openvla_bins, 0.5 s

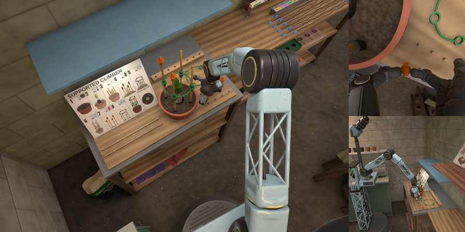R 190 -105 1298, 3 43 90, 55 -76 35, 20, tips 0 -25 158, 30 117 163, 0 18 160, -30 118 163. Base. Camera 2051, -3 -43 -90

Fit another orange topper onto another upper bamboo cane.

134 66 62 129 133 139 8 128 130 127 128 124 131 128 125 126 128 129 127 128 128 128
